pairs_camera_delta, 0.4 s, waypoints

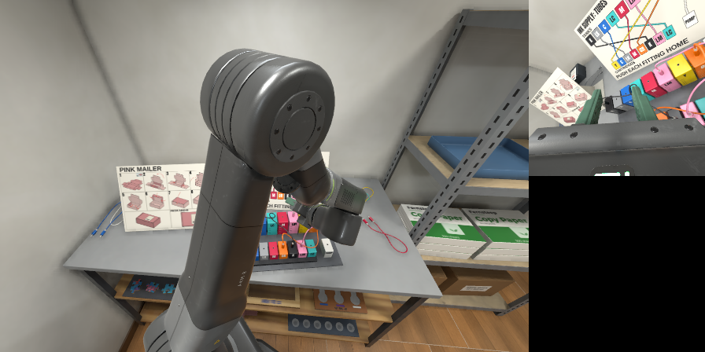R 103 96 691, -34 -10 93, 78 52 34, 44. Base. Head -38 39. Camera 791, 0 -78 -62

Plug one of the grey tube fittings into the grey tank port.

position x=-70 y=-64 z=+53 rotation rx=-21.5 ry=-8.5 rz=+27.4 | base forward=+0 left=+0 turn_left=+0.0
